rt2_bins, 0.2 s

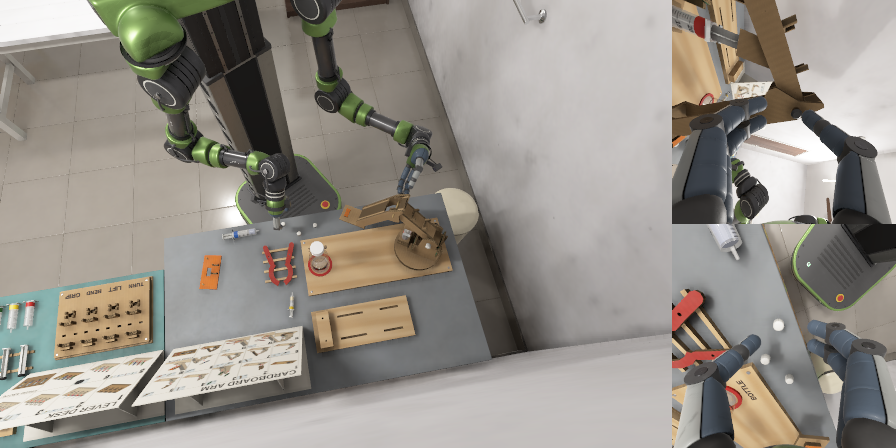R 320 -165 858, 0 0 -100, -71 71 0, 51, tips 0 -35 145, 12 34 147, -12 34 146. L 566 165 1047, 50 -86 -2, 23 11 97, 38, tips 0 29 146, 12 -27 147, -12 -27 147. Base. Camera 853 -328 2096, -29 22 -93, 63 78 -1

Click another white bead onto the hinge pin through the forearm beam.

0 128 129 128 128 128 128 191 128 137 128 128 118 128 128 119 128 128 128 128 128 128 128 178 128 128 128 128 128 128 128 128 128 128 128 128
